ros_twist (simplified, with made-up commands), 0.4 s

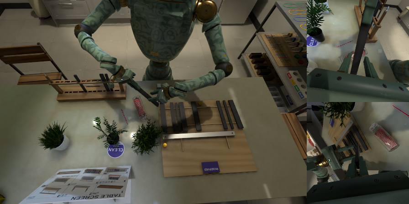R 457 3 273, -4 66 -75, 0 -75 -66, 9. L 450 89 212, 6 -73 -68, -100 -7 -1, 37. Base. Camera 899 243 1013, -46 -14 -88, -34 94 2

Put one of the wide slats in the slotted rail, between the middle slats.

right_twist: {linear: {x: 0.029, y: -0.218, z: 0.078}, angular: {x: -0.51, y: 0.42, z: -0.67}}
right_gripper: {position: 0.000}
left_twist: {linear: {x: 0.026, y: 0.119, z: -0.038}, angular: {x: 0.63, y: -0.50, z: -0.67}}
left_gripper: {position: 0.045}
cmd_vel: {linear: {x: 0.000, y: 0.000}, angular: {z: 0.000}}
